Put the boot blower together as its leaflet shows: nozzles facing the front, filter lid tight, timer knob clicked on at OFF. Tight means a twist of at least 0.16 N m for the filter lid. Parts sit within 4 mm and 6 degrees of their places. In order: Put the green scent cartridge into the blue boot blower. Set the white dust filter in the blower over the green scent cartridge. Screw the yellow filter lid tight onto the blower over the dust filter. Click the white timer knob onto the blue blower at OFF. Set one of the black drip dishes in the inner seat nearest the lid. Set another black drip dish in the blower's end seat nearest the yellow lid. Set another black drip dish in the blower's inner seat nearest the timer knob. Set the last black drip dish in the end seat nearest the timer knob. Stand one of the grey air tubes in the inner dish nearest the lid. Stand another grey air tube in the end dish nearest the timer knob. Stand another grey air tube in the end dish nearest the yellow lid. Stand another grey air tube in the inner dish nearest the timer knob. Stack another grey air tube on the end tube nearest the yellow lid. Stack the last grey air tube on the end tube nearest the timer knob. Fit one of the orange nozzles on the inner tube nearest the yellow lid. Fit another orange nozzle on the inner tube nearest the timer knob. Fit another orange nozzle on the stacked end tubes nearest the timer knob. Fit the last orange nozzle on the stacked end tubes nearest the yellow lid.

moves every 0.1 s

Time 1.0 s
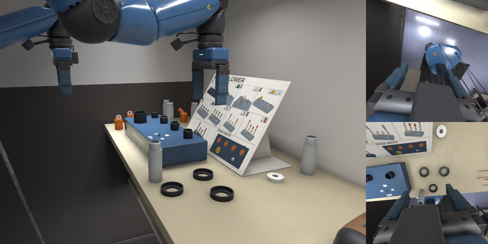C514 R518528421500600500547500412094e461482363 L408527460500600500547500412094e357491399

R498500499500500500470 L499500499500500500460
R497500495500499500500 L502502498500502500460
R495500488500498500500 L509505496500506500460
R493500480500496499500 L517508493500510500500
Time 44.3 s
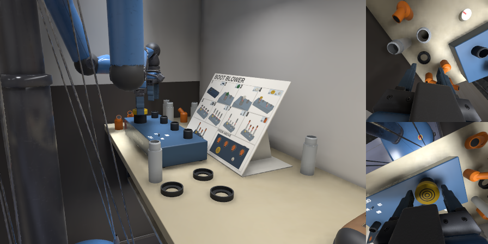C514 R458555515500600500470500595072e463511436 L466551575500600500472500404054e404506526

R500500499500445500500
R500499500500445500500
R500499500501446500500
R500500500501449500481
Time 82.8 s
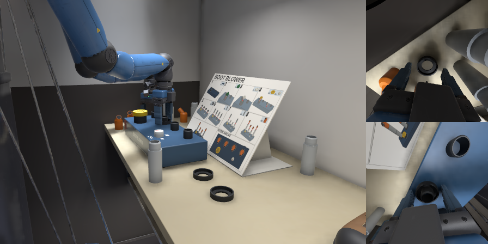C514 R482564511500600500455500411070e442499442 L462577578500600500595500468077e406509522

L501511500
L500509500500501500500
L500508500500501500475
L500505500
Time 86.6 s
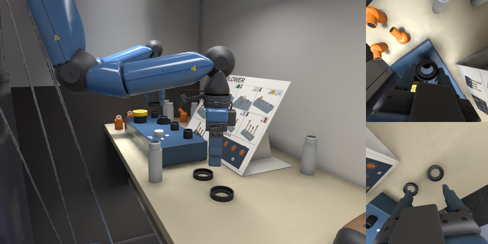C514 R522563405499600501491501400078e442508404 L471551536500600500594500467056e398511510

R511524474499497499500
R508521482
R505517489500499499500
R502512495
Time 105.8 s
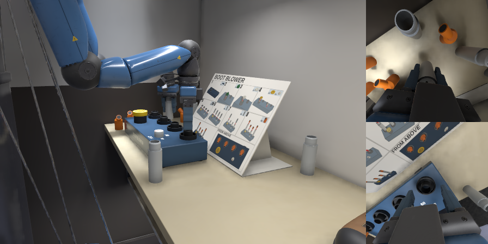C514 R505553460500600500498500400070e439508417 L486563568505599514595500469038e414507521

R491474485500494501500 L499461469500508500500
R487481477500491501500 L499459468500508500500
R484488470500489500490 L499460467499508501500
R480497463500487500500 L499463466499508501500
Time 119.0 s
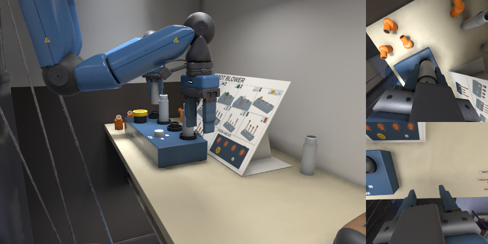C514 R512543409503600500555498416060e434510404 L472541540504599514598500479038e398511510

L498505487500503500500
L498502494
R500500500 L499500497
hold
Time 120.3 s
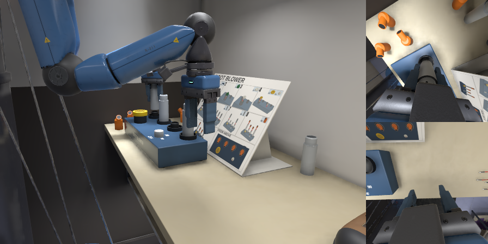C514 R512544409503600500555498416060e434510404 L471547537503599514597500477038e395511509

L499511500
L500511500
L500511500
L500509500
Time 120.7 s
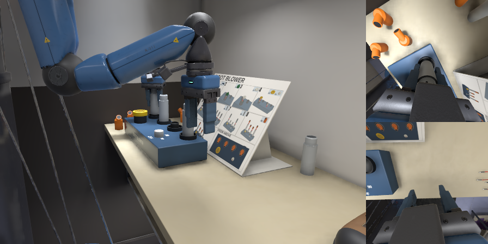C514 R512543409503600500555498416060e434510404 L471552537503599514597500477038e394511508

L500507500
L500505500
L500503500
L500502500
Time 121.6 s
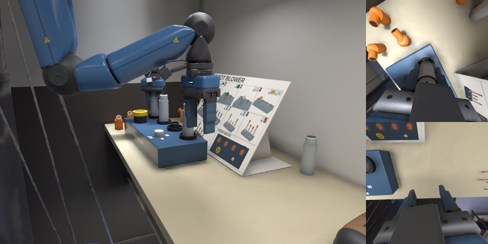C514 R512544409503600500555498416060e434510404 L471555537503599515597501476046e393511508

hold
hold
hold
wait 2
L499496503500502500500
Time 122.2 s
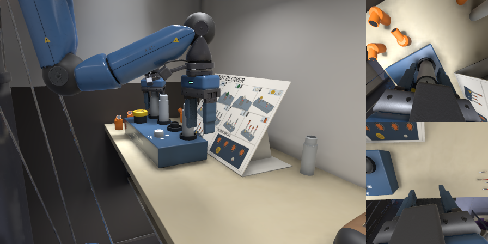C514 R512543409503600500555498416060e434510404 L471555537503599515597501476056e393511508

L500492507499505500500
L504490512499509501500
L508490517499514501504
L514491523499520501500
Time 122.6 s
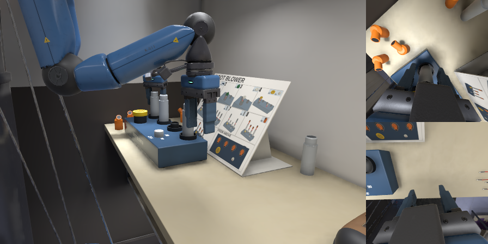C514 R512543409503600500555498416060e434510404 L474551543505599513591501459056e397511509

L521492527499525501500
L528495529499528501500
L534499529499531500500
L539501529499533500500
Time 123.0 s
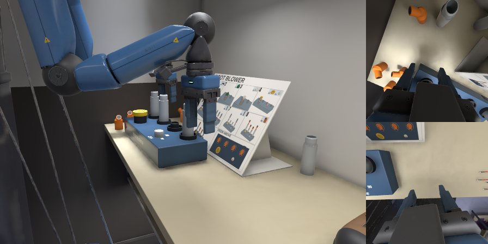C514 R512543409503600500555498416060e434510404 L487549556508599508565500424060e410509516

L541500528499533499500
L542500527500533498500
L541500527500532498500
L537500524501528498500
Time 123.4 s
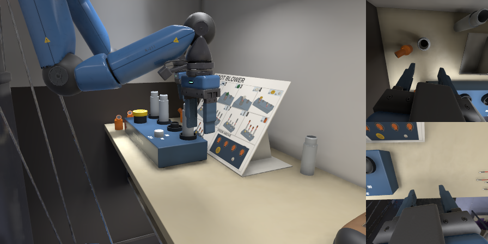C514 R512543409503600500555498416060e434510404 L505550568513599502521499402060e427502527

L533500521501524498500
L526500516501518498500
L519499512501513498500
L511500507501508499500
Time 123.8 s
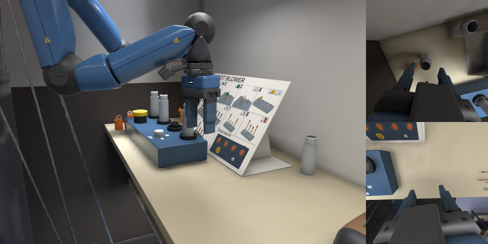C514 R512544409503600500555498416060e434510404 L516550575515599499496500400060e438494534

L506500504
hold
L500499500500500500500
hold
hold
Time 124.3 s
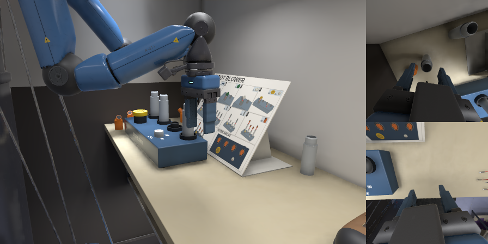C514 R512544409503600500555498416060e434510404 L517550575515599499495500400060e439492535

L500505500
L500511500
L500516500
L500521500
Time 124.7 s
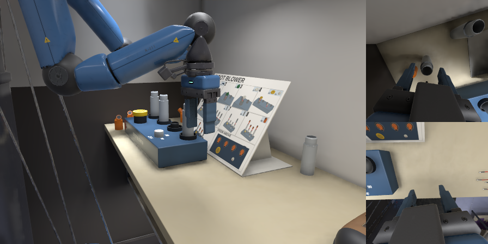C514 R512543409503600500555498416060e434510404 L517556575515599499495500400060e439492535

L500527500
L500531500
L500529500
L499524499
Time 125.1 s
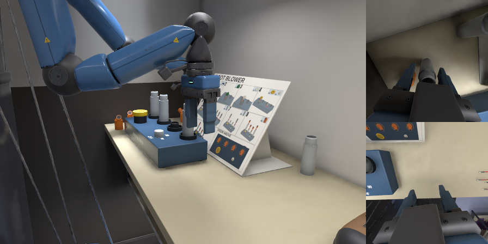C514 R512543409503600500555498416060e434510404 L517568575514599499495500400060e441490537

L500517500
L500512500500500499471
L499507500
L499503500
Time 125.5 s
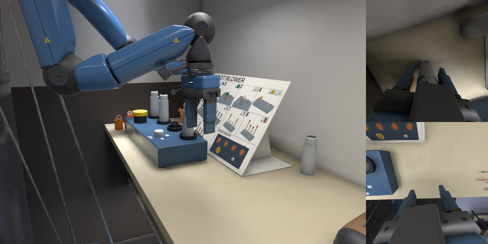C514 R512544409503600500555498416060e434510404 L517573575515599499495500400059e443489538

hold
hold
hold
hold
hold
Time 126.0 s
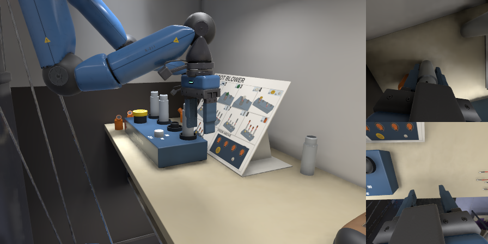C514 R512544409503600500555498416060e434510404 L517573575515599499495500400040e443489538

L499495494
L497489488
L495483481
L494478475
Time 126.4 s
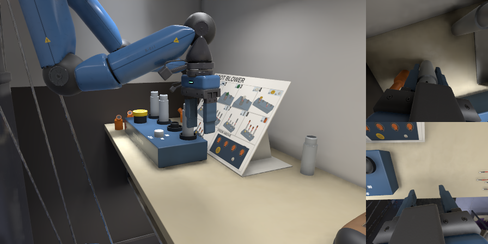C514 R512544409503600500555498416060e434510404 L516568569516599499495500400040e438494533

L492472469
L491467464
L490465462
L490465461
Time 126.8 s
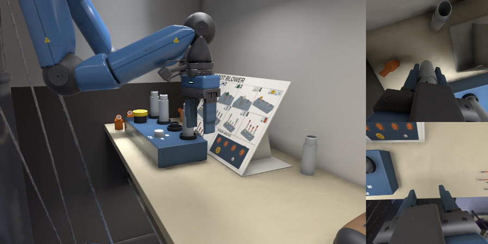C514 R512544409503600500555498416060e434510404 L511553553516599500495500400040e429501524

L491465461
L491466461
L491471460
L490476459
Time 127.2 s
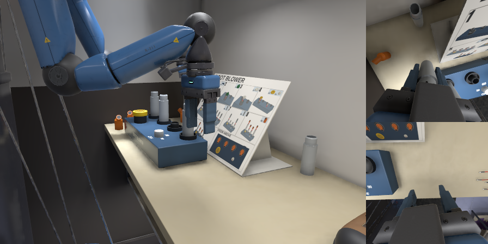C514 R512544409503600500555498416060e435510404 L507539536516599499495500400040e424504517

L490483457
L490490455
L488498453
L488504452500500500500
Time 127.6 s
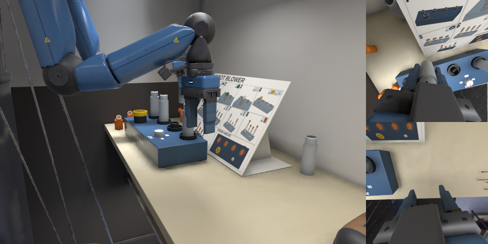C514 R512544409503600500555498416060e435510404 L502536516516599500495500400040e419507511

L488508451
L488510451
L489510455
L490509461
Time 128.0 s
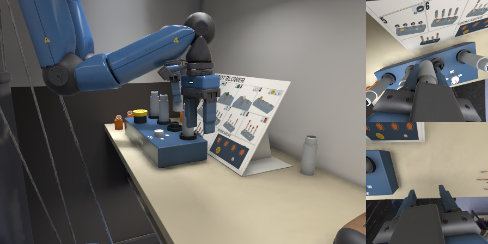C514 R512543409503600500555498416060e434510404 L497541495516599500495501400040e413508505

L493507469
L494505477
L496503485
L498502492
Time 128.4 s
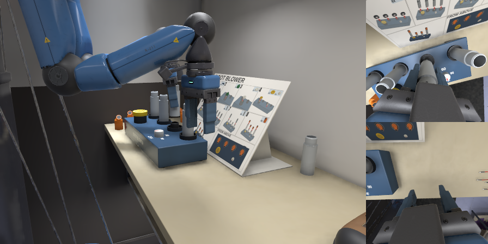C514 R512544409503600500555498416060e434510404 L495543486516599500495500400040e411509503

hold
hold
L500499500
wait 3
L500502500
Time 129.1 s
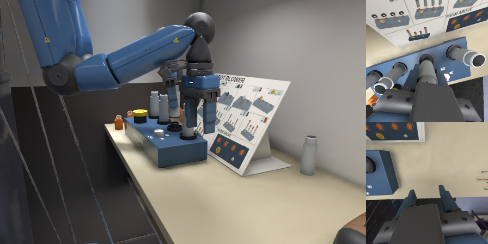C514 R512544409503600500555498416060e434510404 L495543486516599499495500400040e411509503

L500504501
L500506501
L500508501
L500511500
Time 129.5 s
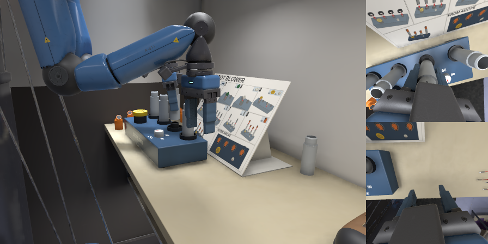C514 R512544409503600500555498416060e434510404 L495546486515599500495500400040e410509503

L500513500
L500513500
L499513500
L499511500
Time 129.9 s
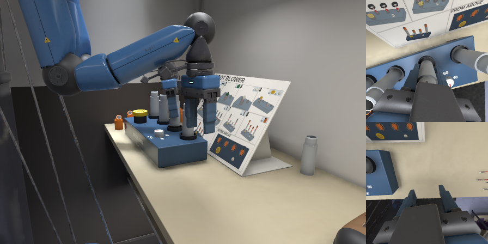C514 R512544409503600500555498416060e434510404 L495552486515599500495500400040e409509504

L500509500
L500507500
L500505500
hold
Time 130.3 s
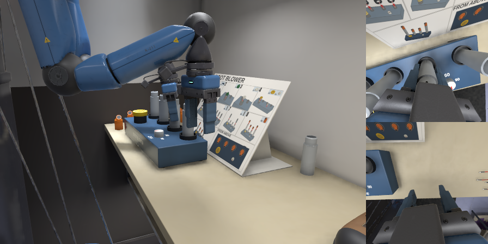C514 R512543409503600500555498416060e434510404 L495555486516599500495500400040e409509504

hold
L499501500500500500516
hold
hold
L500500500
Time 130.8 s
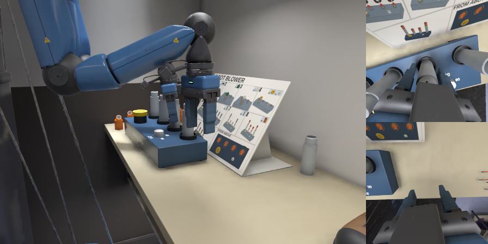C514 R512544409503600500555498416060e434510404 L495555486516599500495500400056e408509504

hold
hold
L500492500
L500484500
L500475500
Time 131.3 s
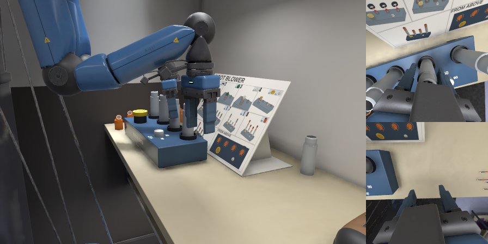C514 R512543409503600500555498416060e434510404 L495550486516599500495500400056e409509504

L500468500
L500459500
L501453500
L502457504500501496500
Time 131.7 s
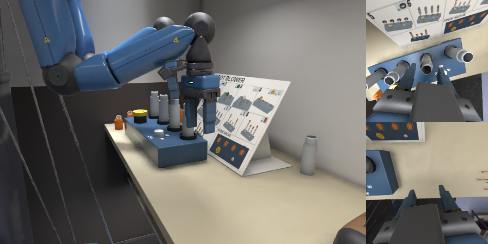C514 R512543409503600500555498416060e434510404 L495532486517599499495500400056e414508503

L504465508499501492500
L504478515499501493500
L505490523500501497500
L505504531501502502500
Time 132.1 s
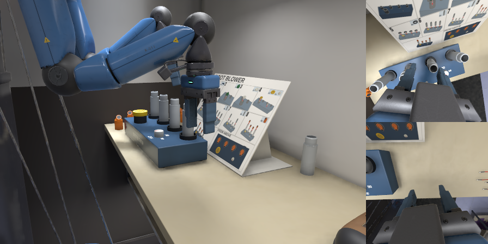C514 R512543409503600500555498416060e434510404 L497524494524597498493500400056e414508504

L506515535502502506500
L505520535503502508500
L504520533502502508500
L503517527501502507500
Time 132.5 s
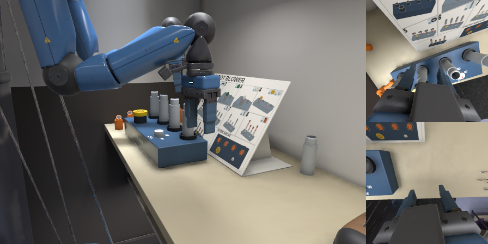C514 R512544409503600500555498416060e434510404 L499532508514599500490502401056e418507508

L502513520501501505504
L501507512501501503500
L500503506
L500501502500500501500
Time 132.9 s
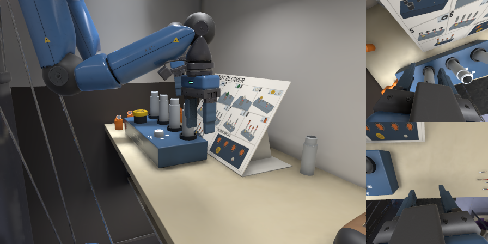C514 R512543409503600500555498416060e434510404 L500536514509600501488502401060e420506509

hold
hold
hold
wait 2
B502500503
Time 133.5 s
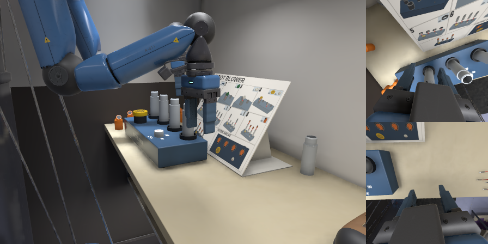C514 R512543409503600500555498416060e434510404 L500536514508600501488501401060e421506509

B508498513
B516496527
B524495538
B529494545
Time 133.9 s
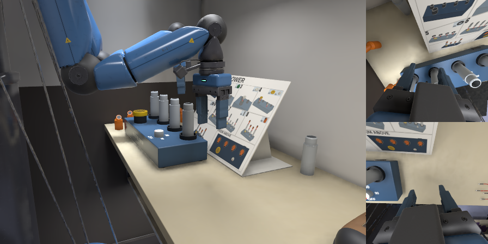C514 R523543421503600500562498421060e443510409 L502535524508600501497502400060e423506512

B531492550
B528492546
B522495536
B513497524
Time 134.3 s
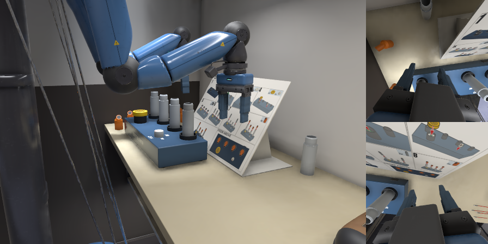C514 R538544440503600500572498430060e461510417 L503536539507600502510501400060e426507517

B505501510
hold
hold
hold
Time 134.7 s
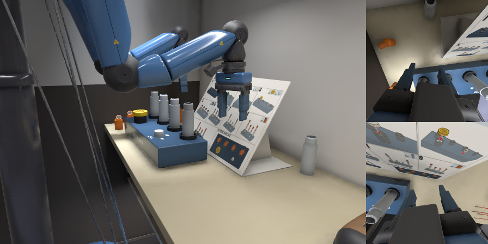C514 R538544442503600500572498431060e464510419 L503536541507600502511501401060e427506518

hold
hold
hold
hold
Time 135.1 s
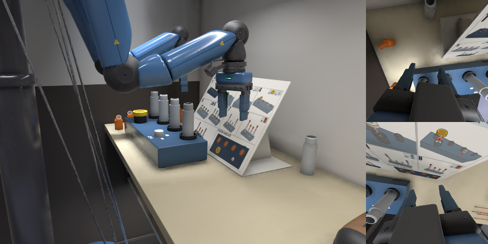C514 R538543441503600500572498431060e464510419 L502535541508600502511502401060e427506518

hold
hold
L505494502500500498500
L510485502501500495500
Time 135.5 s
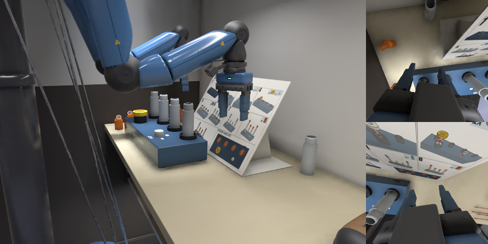C514 R539544441503600500572498431060e464510419 L504534542510599503511501401060e427506519

L515477503501500492500
L520470504501501491500
L526462507502501490500
L531458509501501489500
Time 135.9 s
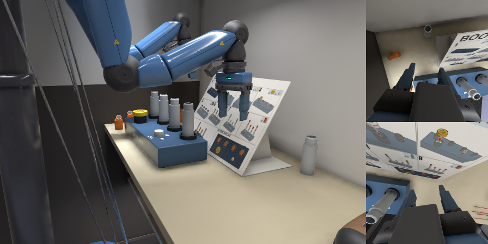C514 R538543441503600500572498431060e464510419 L514519544524597504510502401060e433504520

L534462509500501492500
L535470508500501495500
L537481509500501495500
L539492510499501494500
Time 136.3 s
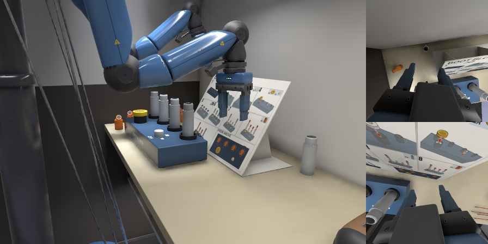C514 R539544441503600500572498431060e464510419 L530508548533594504508501400060e446497525

L538507510500500493500
L534520510500500493500
L526532510500501494500
L518539509501500495500
